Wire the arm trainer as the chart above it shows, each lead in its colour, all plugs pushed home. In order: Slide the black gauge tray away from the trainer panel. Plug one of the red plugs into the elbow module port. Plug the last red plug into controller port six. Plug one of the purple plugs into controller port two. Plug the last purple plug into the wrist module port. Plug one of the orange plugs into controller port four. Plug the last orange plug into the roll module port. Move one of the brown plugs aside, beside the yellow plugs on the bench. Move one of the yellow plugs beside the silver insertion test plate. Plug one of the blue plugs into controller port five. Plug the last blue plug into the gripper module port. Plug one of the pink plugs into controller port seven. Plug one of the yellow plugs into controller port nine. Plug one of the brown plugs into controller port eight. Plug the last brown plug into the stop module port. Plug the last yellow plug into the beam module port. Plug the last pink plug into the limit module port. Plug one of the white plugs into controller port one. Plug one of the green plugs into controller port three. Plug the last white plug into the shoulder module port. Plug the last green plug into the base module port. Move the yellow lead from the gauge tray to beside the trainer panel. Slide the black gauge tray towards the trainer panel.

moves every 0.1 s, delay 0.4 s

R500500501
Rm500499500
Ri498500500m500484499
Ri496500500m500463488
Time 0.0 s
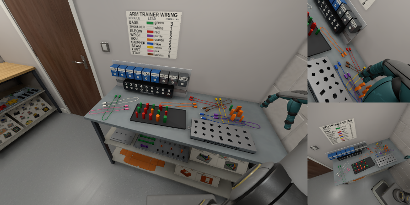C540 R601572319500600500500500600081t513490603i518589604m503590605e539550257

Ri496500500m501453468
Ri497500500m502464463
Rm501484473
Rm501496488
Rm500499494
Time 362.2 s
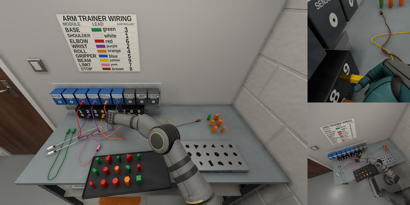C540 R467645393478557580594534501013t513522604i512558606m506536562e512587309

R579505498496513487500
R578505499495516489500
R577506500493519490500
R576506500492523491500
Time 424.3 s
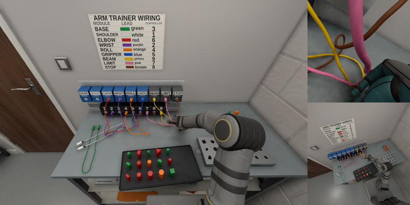C540 R549664379491599506558500582000t512531605i514548605m505537562e555566297

R486469488
R485463486
R485459485
R485458486
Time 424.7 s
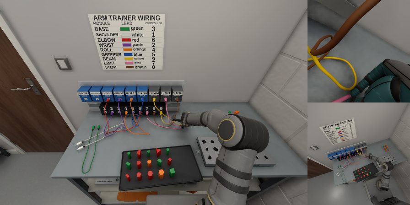C540 R551661381491599506556500583000t512531605i513548606m505537562e555565295

R487462487
R489468489
R493479492
R496489496
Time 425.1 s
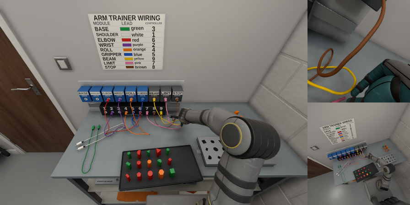C540 R546649377491599506556500583000t512531605i513548606m505537562e552558286

hold
hold
hold
R500491496t500498500i499502500
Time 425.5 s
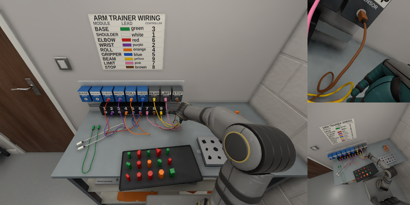C540 R543639373491599506556500583000t512531605i513548606m505537562e549555280

R499481491499500499500t500492500i499508500
R491467491497500495500t500490500i499509500
R481457495494499490500
R468456502490498484500i500504500
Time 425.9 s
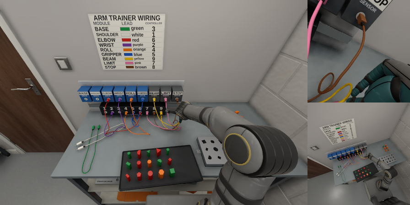C540 R542639373491599506556500583000t512531605i513548606m505537562e549555280

R460461505487498479500
R461472506488499480500
R468481505490500483500
R481490503494500489500
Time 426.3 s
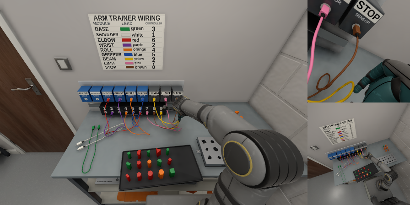C540 R539628371498600502556500583012t512522605i512556606m505537562e545553276

hold
hold
hold
hold
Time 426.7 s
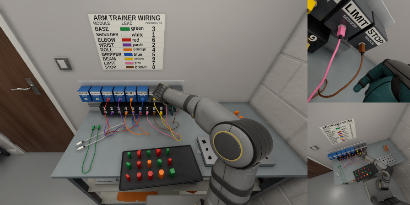C540 R528619372519598489554499584013t512521605i513557606m505537562e544557285

hold
hold
hold
B500502500
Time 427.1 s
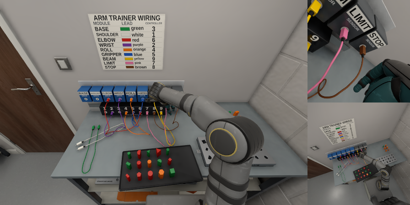C540 R526618372522597487554499584013t512521605i513557606m505537562e544558288

B500507500
B499515500
B498525500
B498534500
B498542500
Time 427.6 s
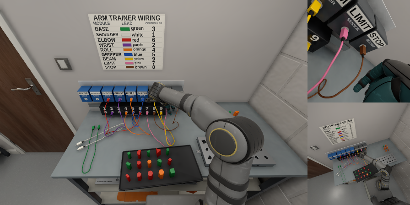C540 R526618372522597487554499584013t512521605i513557606m505537562e543558288

B497549499
B496556499
B496562499
B496567500
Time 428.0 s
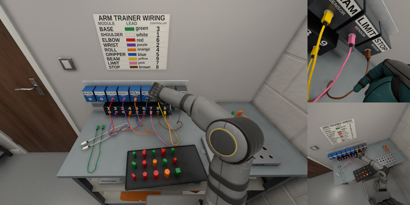C540 R526618372522597487554499584013t512521605i513557606m505537562e541558288

B496571500
B496574500
B495575499
B495576499
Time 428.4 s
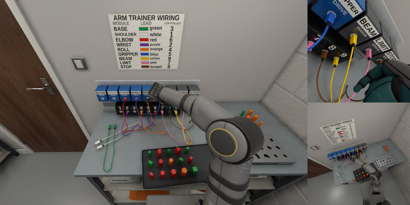C540 R526618372522597487554499584013t512521605i513557606m505537562e543558288

B495575499
B496574500
B496571500
B496567500
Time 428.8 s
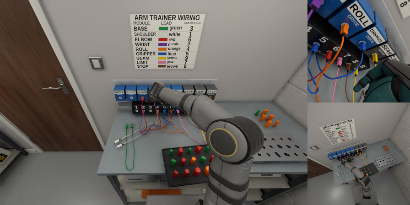C540 R527618372522597487554499584013t512521605i513557606m505537562e540558288

B496562499
B497556499
B497549500
B497542500
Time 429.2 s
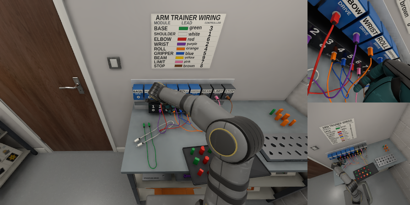C540 R527618372522597487554499584013t512521605i513557606m505537562e544558288

B498534500
B499525500
B499516500
hold
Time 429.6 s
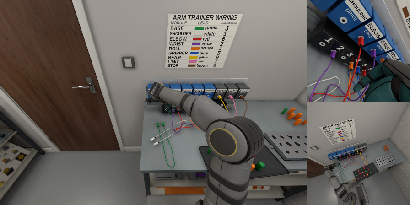C540 R527618372522597487554499584013t512521605i513557606m505537562e542558288

hold
hold
hold
hold
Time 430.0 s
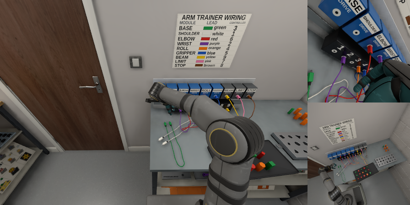C540 R527618372522597487554499584013t512521605i513557606m505537562e544558288

hold
hold
R493503504503495499500
R485508509506489498500
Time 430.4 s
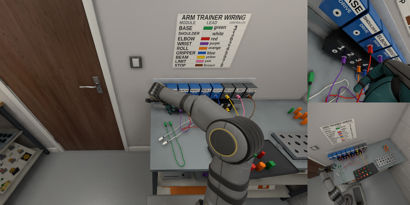C540 R527618372522597487554499584013t512521605i513557606m505537562e544558288

R474515515511481497500
R467520519515474498500
R465526519517468502500
R468530516517464507500
R476534511513462512500
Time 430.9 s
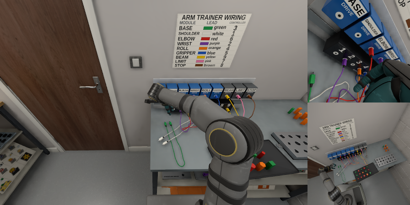C540 R525619373523597491550496586013t512521605i513557606m505537562e543558288

R485536506508462517500
R496537500502463521500
R505538494495464524500
R514537487489467526500
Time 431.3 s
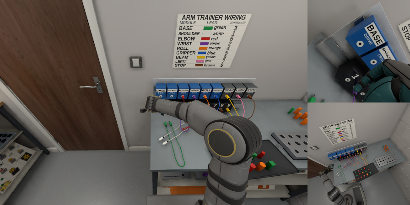C540 R513628381520596518516478596014t512521605i513557606m505537562e543557287

R519535483484470527500
R524532480480474528500
R526530478477476528500
R528529477475480525500
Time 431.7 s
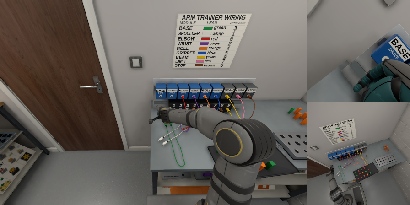C540 R510638383494597525486474596014t512521605i513557606m505537562e549558287

R528527477474483522500
R524522480477488517500
R519517485482491512500
R512510491489495507500
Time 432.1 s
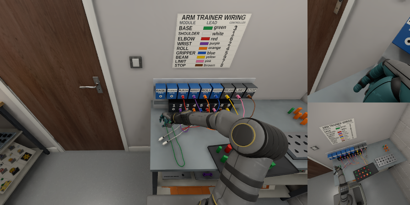C540 R516650375458590495460486590014t512521605i513557606m505537562e565568294

hold
hold
hold
hold
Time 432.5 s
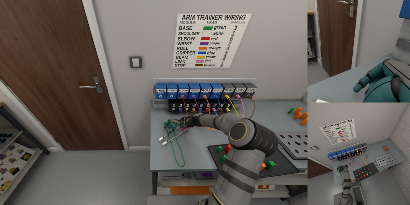C540 R522657367444576468449499586014t512521605i513557606m505537562e569576300

hold
hold
R499499501
hold
hold
R500499500
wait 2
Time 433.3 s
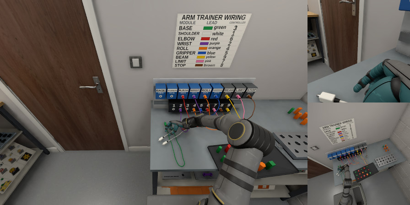C540 R523658367443574465448500585014t512521605i513557606m505537562e569577300

R498502491500500501500
R495504483499501502500
R493506473
R492507470499501502500
R493510472499501502500
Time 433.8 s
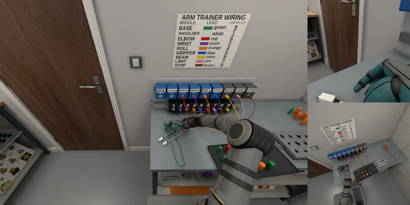C540 R523658366443574465448500585014t512521605i513557606m505537562e569576300

R494512478
R496514485
R497513491
R498509495
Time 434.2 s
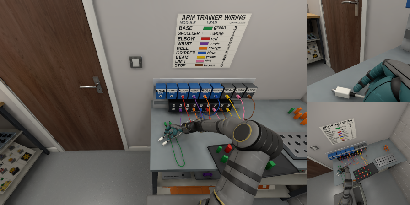C540 R520660357441573465449500586014t512521605i513557606m505537562e571574297

hold
hold
hold
hold
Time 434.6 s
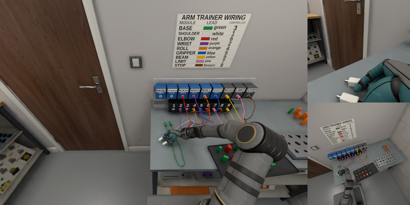C540 R519664353440572465449500586014t512521605i513557606m505537562e573575296

Rt500504500i500496500
Rt500506500i500494500
Ri500494500
Rt500505500i501494500
Rt500505500i501494500
Ri501494500
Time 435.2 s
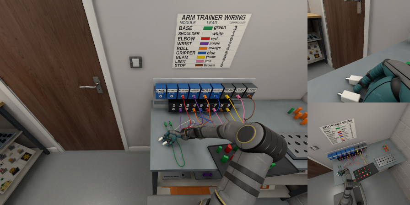C540 R519665353440572465449500586011t513522605i513556606m505537562e573575296

Rt499504498i500495498
Rt500509497i501491496m500500498
Rt500512496i502488495m500500497
Rt500508498i501493498
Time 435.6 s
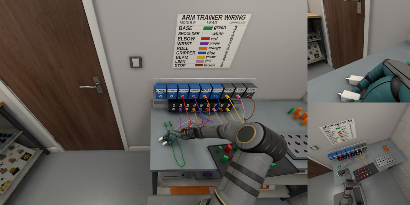C540 R519665353440572465449500586004t513527605i513550606m505537562e573575296

Rt500506498i501495498m500500497
hold
Rm500500497
hold
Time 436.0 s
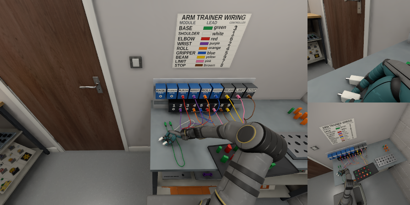C540 R519665353440572465449500586002t513528605i513548605m505537560e573575296

hold
R500497500500502496500m500500498
R498494499500503492500
R497491499500505487500
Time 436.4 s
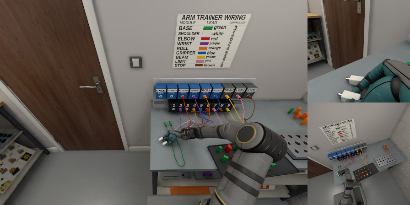C540 R519665353440572465449500586003t513528604i513549605m506537557e573575296

R495489499500506484500
R495489499500508482500
R494489499500509482500
R494490499501511482500
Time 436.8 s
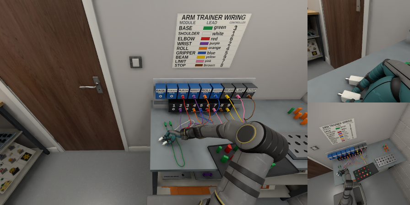C540 R518663353445576466452503587003t513528604i513549605m506537555e570572295

R494491500501512483500
R494491502503514485500
R494491504504515487500
R494490508507516490500
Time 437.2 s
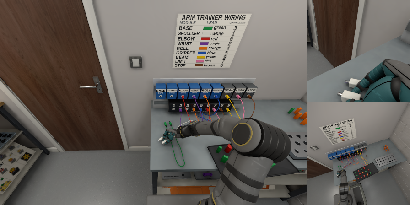C540 R517661353456585470460511591003t513528604i513549605m506537555e562564291

R494489510509516492500
R495488514510517494500
R495487516511517495500
R496488519512516495500
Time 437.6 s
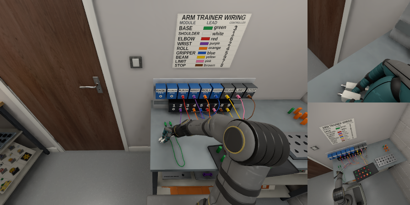C540 R515658354468593481480513597003t513528604i513549605m506537555e550557284

R496488520512516495500t502506499
R496489522512516496500
R495489523511517496500
R497490523509518497500
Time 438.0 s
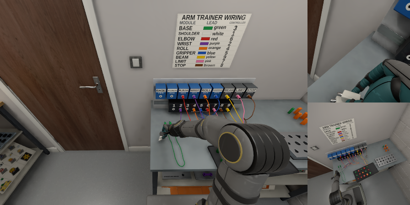C540 R514654360472596498499502600003t513528604i513549605m506537555e546555280

R498491522507519497500
R500494520505520498500t500506498
R501495519503521500500t500507498e498507516
R503496518501521502500t500506498
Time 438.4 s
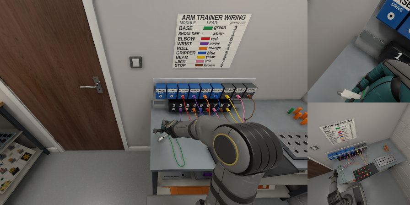C540 R513651367477596513515491598003t514528605i513549605m506537555e543555281

R505497516500520504500
R508498514499520505500
R510498513500519506500
R511498513500519507500
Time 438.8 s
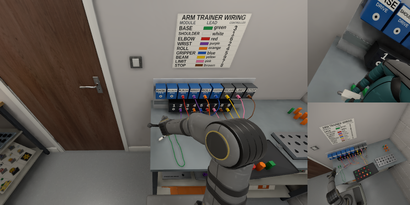C540 R513649373483596522536485592003t514528605i513549605m506537555e541556285

R512498513501519508500
R513498513502519509500
R514499512503519509500
R515499512504518509500
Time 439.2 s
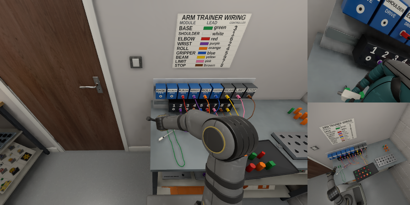C540 R515648378482595526557488581003t514528604i513549605m506537555e541559289

R515499512504518508500
R515499512505518508500
R515499512505518508500
R515499512507518507500
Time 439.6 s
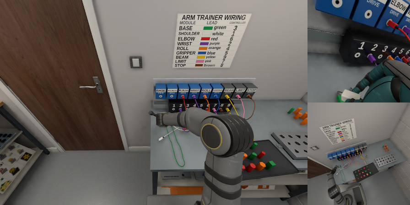C540 R520648383479592533576494565003t514528604i513549605m506537555e542561293

R514500513507518507500
R514501513508518505500
R514502513509519505500
R515504512509518504500
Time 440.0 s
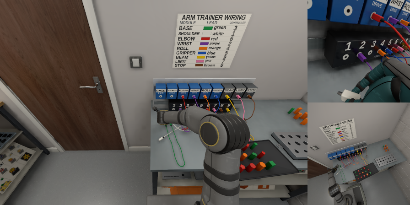C540 R525647387478588543588498548003t514528604i513549605m506537555e542563295

R514505512510518503500
R515507513510518502500
R514509513511518502500
R515510516511518501500
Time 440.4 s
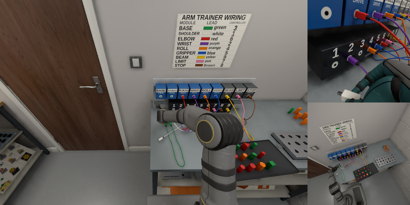C540 R529648391483583553595500531003t514528604i513549605m506537555e541565298

R513510518511516501500
R511509523509513500500
R507506525506508500500t501508498i501493498
R504503519t500506498i500495499m500501499
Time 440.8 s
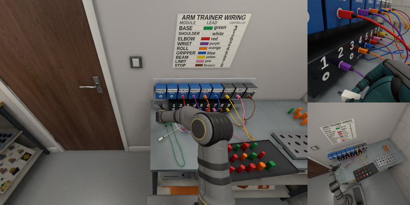C540 R534650396494575566600500509003t514528604i513549605m506537555e539570305

Rt501508498i501493498
Rt500506498i501494498
hold
R501500500
